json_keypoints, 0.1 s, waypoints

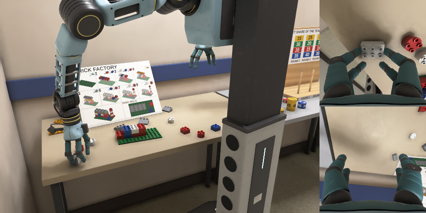R 367 -185 257, 0 0 -100, 0 100 0, 112, tips 19 -66 131, 19 66 131, -19 66 131, -19 -66 131. L 225 528 27, -5 -7 -100, 82 -57 0, 44, tips 18 29 131, 19 -30 131, -19 -23 130, -19 24 130. Base. Camera -605 715 510, 79 -51 -35, -55 -84 -2
{"right": {"points": [366.9, -185.4, 376.6, 366.8, -251.1, 256.5, 366.9, -119.4, 256.7], "thumb": [18.6, -65.8, 131.2], "index": [18.6, 65.7, 131.2], "middle": [-18.6, 65.7, 131.2], "ring": [-18.6, -65.7, 131.2]}, "left": {"points": [230.5, 536.9, 146.3, 250.8, 510.1, 26.8, 198.3, 546.1, 26.7], "thumb": [18.3, 29.5, 131.0], "index": [18.6, -30.3, 131.1], "middle": [-18.6, -23.5, 130.0], "ring": [-18.6, 23.8, 130.3]}, "base": [0.0, 0.0, 0.000]}

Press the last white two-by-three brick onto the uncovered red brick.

{"right": {"points": [366.7, -186.3, 376.5, 366.7, -251.8, 256.3, 366.8, -120.1, 256.7]}, "left": {"points": [229.8, 536.6, 168.1, 244.3, 513.6, 48.6, 203.4, 541.7, 48.5], "thumb": [18.3, 25.2, 130.6], "index": [18.6, -23.3, 130.1], "middle": [-18.6, -22.2, 130.1], "ring": [-18.6, 22.5, 130.4]}, "base": [0.1, -0.3, 0.000]}
